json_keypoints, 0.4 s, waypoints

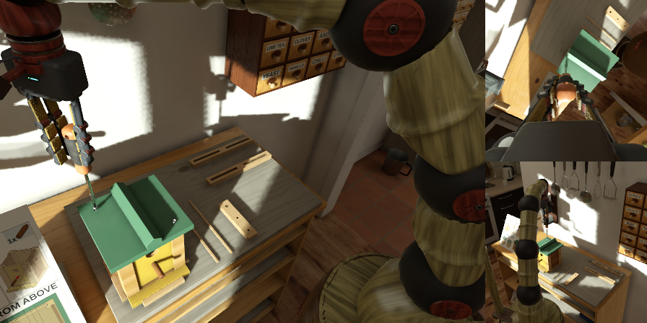R 626 272 358, -1 1 -100, -92 -39 1, 30. Base. Camera 169 435 739, 41 -62 -67, -78 -62 10
{"arm": {"points": [627.6, 270.6, 478.2, 649.5, 281.5, 358.1, 603.2, 261.9, 358.4]}, "base": [0.0, 0.0, 0.000]}

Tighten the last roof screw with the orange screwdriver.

{"arm": {"points": [629.9, 271.0, 475.2, 638.5, 267.5, 355.2, 620.8, 276.8, 355.3]}, "base": [0.0, 0.1, 0.000]}
